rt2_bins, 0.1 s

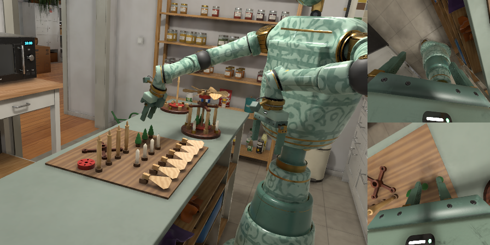R 565 -300 113, 20 -30 -93, -82 -57 1, 38. L 298 163 160, -1 0 -100, 0 -100 0, 110. Base. Camera 941 908 504, -40 -87 -30, -92 39 10

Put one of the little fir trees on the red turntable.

0 130 132 124 127 128 126 167 128 128 128 128 128 128 0 128 128 128
